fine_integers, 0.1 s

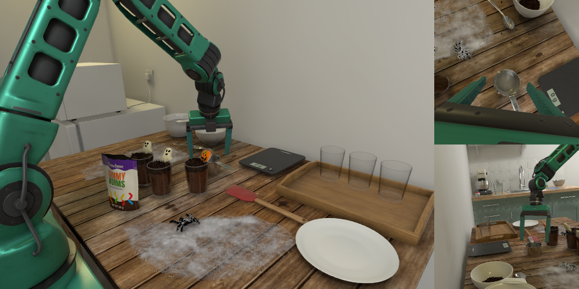R 847 78 76, 19 28 -94, 82 -57 0, 116. Camera 244 -617 427, 64 69 -33, 73 -69 -3
84712,7833,7597,-26063,-13697,-4610,11607

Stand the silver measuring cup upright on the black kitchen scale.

85332,8629,4822,-26060,-13664,-4560,9988
